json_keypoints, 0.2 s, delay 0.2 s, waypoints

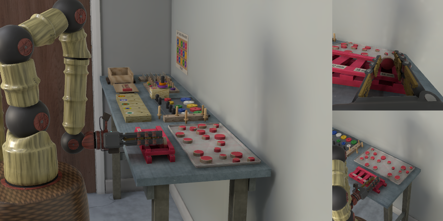R 457 -5 69, 95 -30 0, -29 -92 25, 39. Base. Camera -275 -1408 600, 47 84 -27, 88 -48 1
{"arm": {"points": [342.4, 31.2, 69.1, 465.4, 22.0, 61.8, 448.1, -32.4, 76.7]}, "base": [0.0, 0.0, 0.000]}

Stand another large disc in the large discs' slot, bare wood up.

{"arm": {"points": [344.0, 31.8, 66.2, 468.1, 25.9, 57.9, 448.7, -35.1, 74.5]}, "base": [-0.1, 0.0, 0.000]}
